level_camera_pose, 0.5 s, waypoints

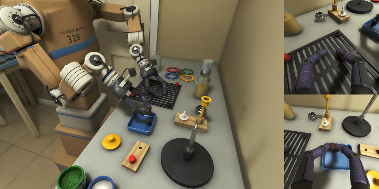R 20 340 407, 76 60 -24, -29 -2 -96, 10, tips 0 -11 144, 0 15 145. L 88 381 570, 48 60 -65, -80 0 -59, 26, tips 0 22 147, 0 -21 147. Camera 398, 0 56 83, 100 0 0
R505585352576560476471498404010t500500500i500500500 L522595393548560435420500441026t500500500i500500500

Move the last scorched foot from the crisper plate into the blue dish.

R499591347575560471464500407000t500540470i500447451 L522596393548560436419500441020t500497500i500502500
